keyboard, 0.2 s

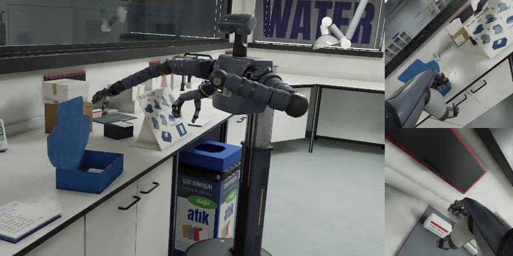R -560 532 2675, -30 93 22, -76 -37 53, 75, tips 16 2 125, 21 91 125, 4 92 125, -13 93 122, -28 96 107. L -4 371 1733, -16 98 8, 89 18 -42, 54, tips 15 -12 124, 21 -81 126, 4 -82 126, -12 -82 122, -28 -84 109. Base. Camera 622, 1 23 97, 100 -6 0

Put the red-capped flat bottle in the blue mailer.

R> a6 f19 w4 x7 thumb -1 1 0 index 0 -3 0 middle 0 -1 0 ring 0 -1 0 little 0 -2 0
